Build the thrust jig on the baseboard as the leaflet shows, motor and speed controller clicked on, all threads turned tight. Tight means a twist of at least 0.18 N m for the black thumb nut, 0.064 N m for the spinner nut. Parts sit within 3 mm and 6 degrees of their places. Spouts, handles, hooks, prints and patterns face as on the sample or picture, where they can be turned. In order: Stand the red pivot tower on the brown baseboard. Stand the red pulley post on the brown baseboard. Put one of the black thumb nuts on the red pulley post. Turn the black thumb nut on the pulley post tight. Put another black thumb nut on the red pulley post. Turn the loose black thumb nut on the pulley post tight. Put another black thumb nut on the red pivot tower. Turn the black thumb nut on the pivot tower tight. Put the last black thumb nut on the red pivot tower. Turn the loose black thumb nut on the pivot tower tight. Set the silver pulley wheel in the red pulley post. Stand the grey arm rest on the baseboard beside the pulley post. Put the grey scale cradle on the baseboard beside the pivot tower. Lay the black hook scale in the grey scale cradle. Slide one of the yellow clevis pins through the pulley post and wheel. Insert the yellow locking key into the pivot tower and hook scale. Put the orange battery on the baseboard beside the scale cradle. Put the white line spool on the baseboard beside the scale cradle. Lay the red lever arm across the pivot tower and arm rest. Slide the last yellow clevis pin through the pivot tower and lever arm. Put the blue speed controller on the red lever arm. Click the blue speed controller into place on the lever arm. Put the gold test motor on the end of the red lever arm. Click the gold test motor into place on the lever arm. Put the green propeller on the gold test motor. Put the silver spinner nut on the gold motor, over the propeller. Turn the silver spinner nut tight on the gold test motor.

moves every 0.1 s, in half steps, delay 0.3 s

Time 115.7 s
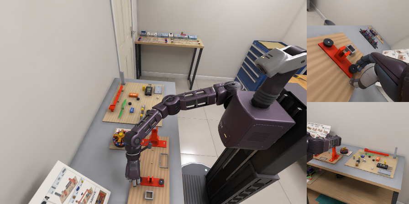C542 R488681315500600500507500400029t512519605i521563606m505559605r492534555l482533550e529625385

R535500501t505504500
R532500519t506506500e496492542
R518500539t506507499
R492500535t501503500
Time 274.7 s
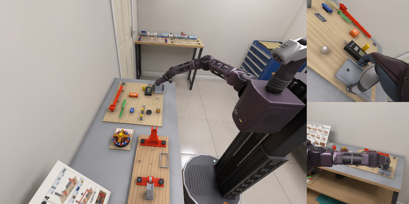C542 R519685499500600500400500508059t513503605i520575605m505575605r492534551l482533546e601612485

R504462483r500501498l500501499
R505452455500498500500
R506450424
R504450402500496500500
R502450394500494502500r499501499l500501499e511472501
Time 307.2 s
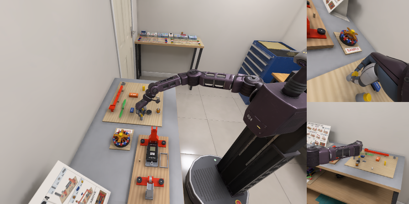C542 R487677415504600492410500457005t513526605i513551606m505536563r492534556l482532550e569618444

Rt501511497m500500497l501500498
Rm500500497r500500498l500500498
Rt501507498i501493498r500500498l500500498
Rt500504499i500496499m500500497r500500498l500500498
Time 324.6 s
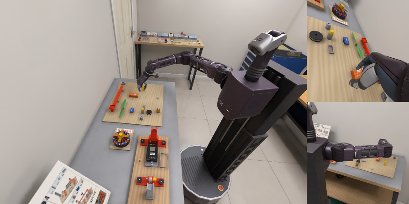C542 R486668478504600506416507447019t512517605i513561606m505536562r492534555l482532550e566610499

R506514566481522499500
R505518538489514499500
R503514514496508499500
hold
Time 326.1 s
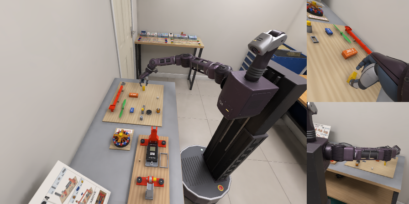C542 R487676499505598481405499469019t512517605i513561606m505536562r492534555l482532550e568616500

hold
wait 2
Rt500506500i500494500
hold
Rt500506500i500493500
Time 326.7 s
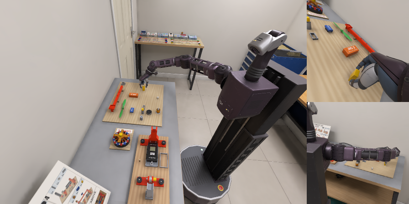C542 R487679499505598481405499469019t512517605i513561606m505536562r492534555l482532550e567618499

Rt500505500i500493500
Rt500505500i500493500
Rt500501499i500497499
Rt501506498i501493498m500500499
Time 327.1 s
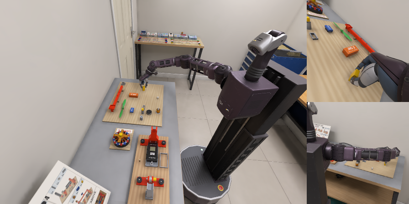C542 R487679499505598481405499469010t512523605i513555606m505536562r492534555l482532550e567618499

R501500498t501511497i502490497m500500497r500500497l500500498
hold
Rm500500497l501500498
Ri501490497m500500497r500500498l501501498
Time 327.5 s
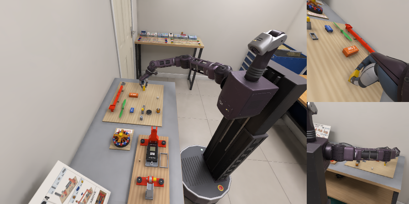C542 R487679499505598481405499469008t513524605i513552606m505537562r492534555l482532550e567618499

Rr500500498
hold
Rm500500497r500500498l500500498
R499490496
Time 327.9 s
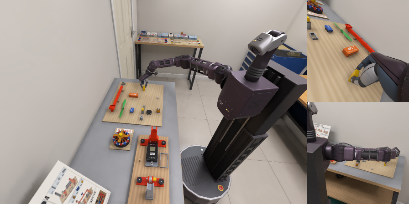C542 R487679499505598481405499469008t513524605i513552606m505537558r492534552l483533547e567618499

R496472493501502498500
R485458475504506493500m500500498r500501498l500501499
R470454446511512487500e476468487
R461454417515516484500e462466479
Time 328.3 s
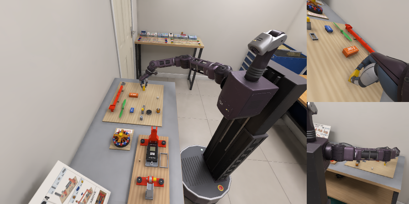C542 R487678499505598481405499469008t513524605i513552606m505537555r492534550l482533545e567618499

R463452400514516482500m500501499r499501499l500501499e462464472
R475456393513512484500e462468472
R487456390511510487500
R496460387509508487500
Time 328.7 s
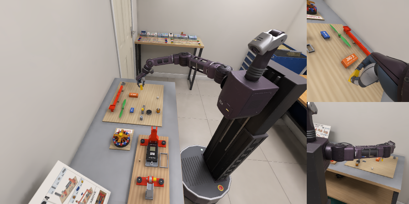C542 R481670488513598488403510477008t513524605i513552606m505537554r492535548l482534544e563612497

R502462386508508490500
R510466384508506492500
R514468385507504494500e471476468
R521472385505504495500e471476466
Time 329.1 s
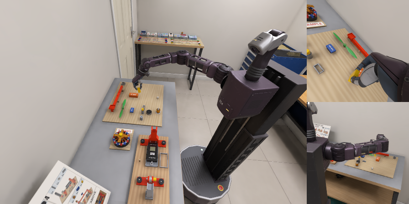C542 R478662467521597494403520484008t513524605i513552606m505538553r491535547l482535543e557606492

R525474386e473476466
R529480387501502498500
R533482385500502500500
R535486386500502502500
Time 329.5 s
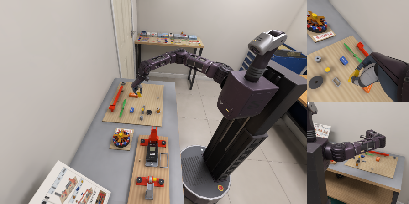C542 R481656445525597497404525488008t513524605i513552606m505538553r491535547l482535543e551602485

R538490387499504504500
R542496386497504505500e474484453
R544500388496504507500
R545504392494504510500
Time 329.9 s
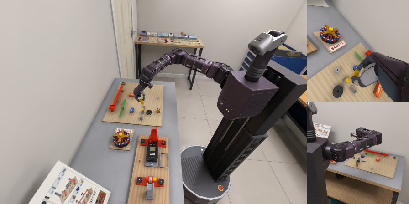C542 R487653423524597498403524490008t513524605i513552606m505538553r491535547l482535543e545599478

R545510394492506510500
R547516393491508513500
R547522393489510515500e476498430
R549532399486514520500e478500427
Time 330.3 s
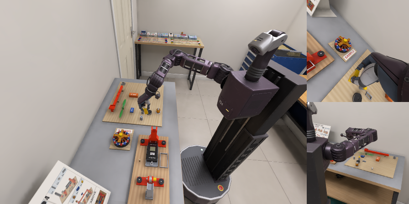C542 R495653401519598495402518492008t513524605i513552606m505538553r491535547l482535543e540596468

R546540406485516522500e480502420
R539544424486514518500e484508428
R523546453491510513500e490518445
R511536479496506507500
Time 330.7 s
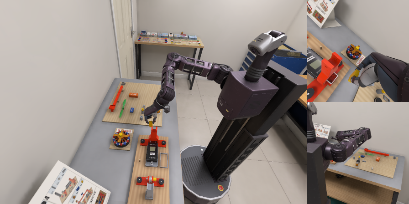C542 R504659380507599486400507499008t513524605i513552606m505538553r491535547l482535543e535597454

R504520493
hold
hold
hold
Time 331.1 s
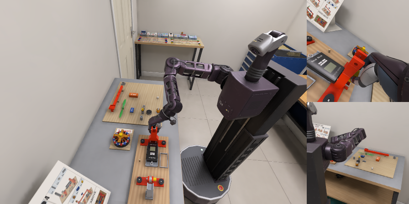C542 R507667372498598481400499505008t513524605i513552606m505538553r491535547l482535543e533600443

R502498500
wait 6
R504502499498502500500
R506506499
R506510499500504500500e499498496
R506510499e499496488
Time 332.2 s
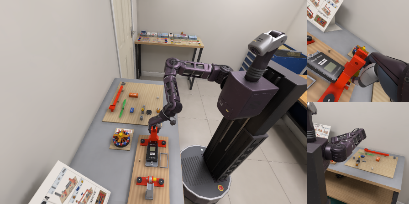C542 R507667372498598481400499505008t513524605i513552606m505538553r491535547l482535543e533601443

R503508497500502500500e500490490
R503506497e500490492
R502504500
R502506500
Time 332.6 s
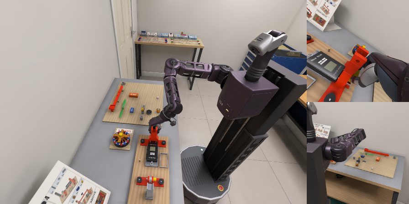C542 R508669372498598480400499507008t513524605i513552606m505538553r491535547l482535543e532601442

R502506500
R502506500
hold
hold
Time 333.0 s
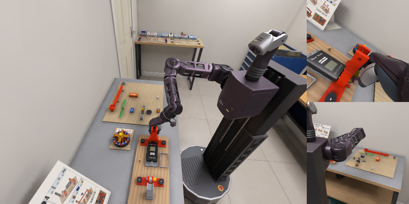C542 R508670372498598480400499507008t513524605i513552606m505538553r491535547l482535543e532600441

R503498497
hold
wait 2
R502504500
R502510500
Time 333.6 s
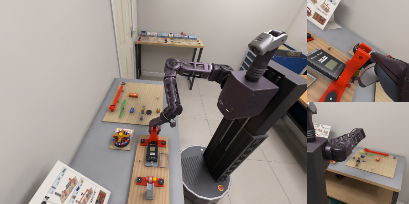C542 R508671372498598480400499507008t513524605i513552606m505538553r491535547l482535543e532600441

R502514500
R501512498
R501512498
R501512498
R504508499
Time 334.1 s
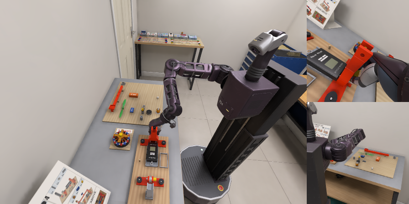C542 R508673372498598480400499507008t513524605i513552606m505538553r491535547l482535543e532602441

hold
hold
hold
hold
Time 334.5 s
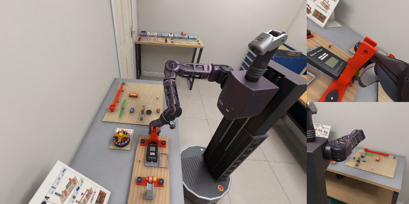C542 R508675372498598480400499507008t513525605i513552606m505538553r491535547l482535543e532603441

Rt501505499i501495499
Rt500499500i500499500
Rt500498500i500502500
R501500498t500496500i500504500
Rt500493500i500508499m500500502r500500501l500500501
Rt500496500i500506499m500501503r500500503l500499503
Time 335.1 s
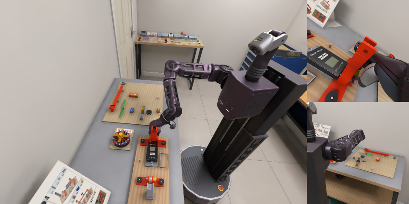C542 R508675372498598480400499507010t513523605i513553606m505538553r491535547l482535543e532603441

Rm500498506r500499503
Rt500501500i499500500m500499507r500499505l500498504
Ri500499500r500499504
Rm500500502r500499504l500500502
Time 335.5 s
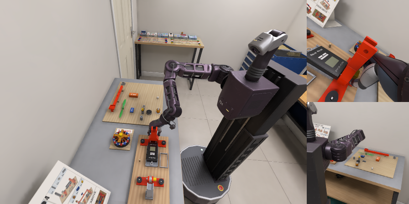C542 R508675372498598480400499507019t513518605i513560605m505538555r491535549l482534545e532603441

Rm500500502r500500502l501500501
Rr500500502l501500501
Rr500500501
R502496500l500500501
R502484500l500500501
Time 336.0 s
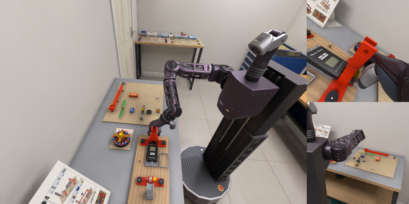C542 R508675372498598480400499507017t513519605i513560605m505536562r492534555l482533549e532603441

R502470501
R498470515e503476514
R489480532502502500500e505476528
R480490552504500501500
R475496566506500500500
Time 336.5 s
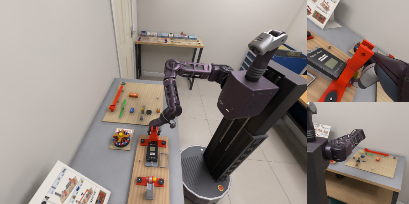C542 R508672372498598480400499507017t513519605i513560605m505536562r492534556l482533550e532602441

R478498561
R485500547502500500500
R494500524
R500500508
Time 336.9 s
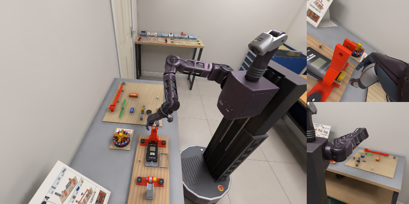C542 R504669381497598482400499507017t513519605i513560605m505536562r492534556l482533550e534598449

hold
hold
Rt500499500i500501501
Rt500493501i501509502m499501510
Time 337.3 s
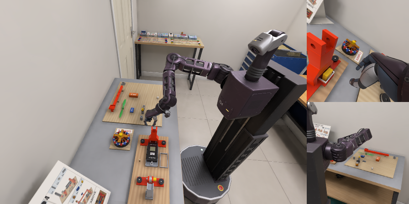C542 R502669388498598483400499507017t513519605i513560605m505537562r492534556l482533550e535598455

Rt500483501i503518501m498508527
R501498498t500475499i505521499m498531539
Rt500477497i505520497m500550531
Ri504513498m501540516
